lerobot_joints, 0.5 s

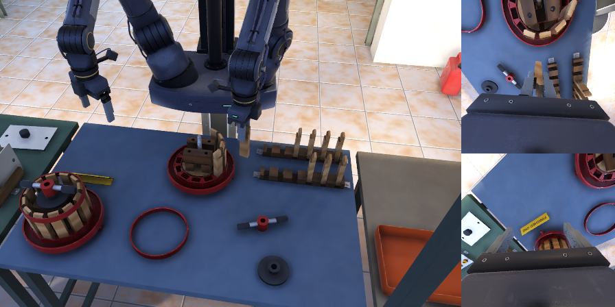R joints -18 13 -31 109 -16 58 31, 393 -310 247, -1 0 -100, 56 83 -1, 100. L joints -39 33 -29 102 -5 54 84, 446 118 220, 0 0 -100, -92 38 0, 15. Torso joints 570. Base. Camera 1242 119 931, -71 -3 -70, -5 100 0
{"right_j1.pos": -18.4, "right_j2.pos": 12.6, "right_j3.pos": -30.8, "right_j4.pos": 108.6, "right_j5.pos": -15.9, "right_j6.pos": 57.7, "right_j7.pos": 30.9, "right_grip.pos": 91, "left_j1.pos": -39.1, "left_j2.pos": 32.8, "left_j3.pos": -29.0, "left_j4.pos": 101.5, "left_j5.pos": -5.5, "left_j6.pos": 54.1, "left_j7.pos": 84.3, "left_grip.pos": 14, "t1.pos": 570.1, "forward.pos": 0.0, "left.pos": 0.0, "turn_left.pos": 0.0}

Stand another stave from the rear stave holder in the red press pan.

{"right_j1.pos": -18.4, "right_j2.pos": 12.6, "right_j3.pos": -30.8, "right_j4.pos": 108.6, "right_j5.pos": -15.9, "right_j6.pos": 57.7, "right_j7.pos": 30.8, "right_grip.pos": 91, "left_j1.pos": -52.0, "left_j2.pos": 42.3, "left_j3.pos": -35.8, "left_j4.pos": 87.1, "left_j5.pos": 5.3, "left_j6.pos": 64.6, "left_j7.pos": 127.7, "left_grip.pos": 0, "t1.pos": 570.1, "forward.pos": 0.0, "left.pos": 0.1, "turn_left.pos": 0.0}
